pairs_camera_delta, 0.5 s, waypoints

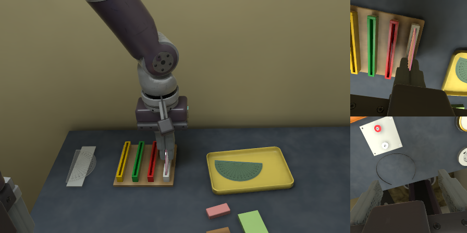R -157 154 309, 7 80 60, -18 60 -78, 94. L -17 72 746, 7 80 59, 100 -2 -9, 5. Camera 552, -7 -80 -60

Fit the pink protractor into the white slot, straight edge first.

R: position x=+0 y=+0 z=+0 | L: position x=+0 y=+4 z=+2 rotation rx=+0.4 ry=+0.0 rz=+0.0 grip=-4
